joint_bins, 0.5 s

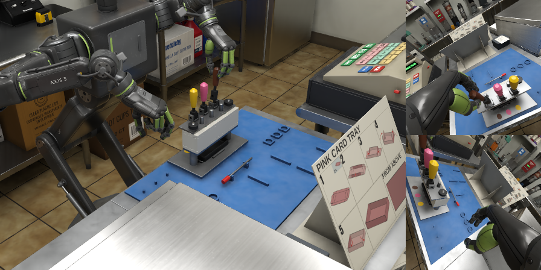R joints 106 74 -89 120 94 -66 14, 430 -251 220, 0 1 -100, 83 56 0, 37, tips 15 21 124, 24 73 125, 6 73 126, -10 40 66, -22 39 59. L joints 114 41 -86 130 77 -84 95, 402 68 263, 4 -19 -98, -100 0 -4, 16, tips 15 -30 124, 24 -61 126, 6 -61 125, -10 -42 56, -22 -42 51. Torso joints 381. Base. Camera 1179 -1021 908, -51 67 -55, 79 61 0

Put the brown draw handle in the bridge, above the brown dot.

128 128 128 128 128 128 128 99 128 128 128 128 128 128 128 128 128 128 128 128 128 128 128 126 128 128 125 130 130 125 3 128 128 128 128 128 128 128 128 128 128 128 128 128 128 128 128 128 128 128
